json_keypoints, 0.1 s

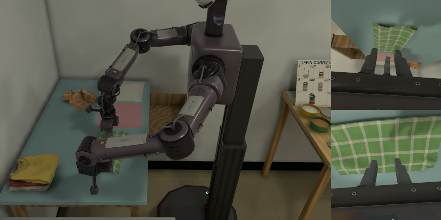R 488 94 944, 1 0 -100, -2 -100 0, 33. L 468 323 987, 0 -71 -71, 100 1 0, 33. Base. Camera 218 1179 1868, 1 -82 -57, -100 -4 4
{"right": {"points": [487.6, 94.1, 1064.4, 488.8, 120.2, 944.3, 487.8, 67.5, 944.4]}, "left": {"points": [467.9, 408.1, 1071.9, 494.5, 323.4, 986.9, 441.8, 323.1, 987.0]}, "base": [0.0, 0.0, 0.000]}

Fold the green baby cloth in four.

{"right": {"points": [487.8, 95.1, 1056.9, 488.9, 121.1, 936.8, 487.9, 68.4, 937.0]}, "left": {"points": [467.9, 408.5, 1071.7, 494.5, 323.9, 986.7, 441.8, 323.6, 986.9]}, "base": [-0.1, 0.0, 0.000]}
